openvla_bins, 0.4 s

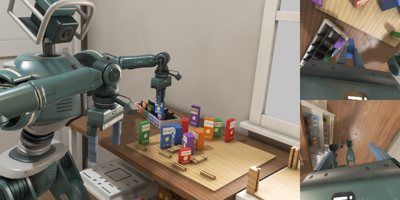R -119 130 945, -5 96 29, -39 25 -88, 110. L 50 7 1708, -4 96 29, -59 21 -78, 18. Base. Camera 647, 4 -96 -29

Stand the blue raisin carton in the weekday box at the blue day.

128 128 128 128 128 128 255 122 111 167 125 181 144 38 128 128 128
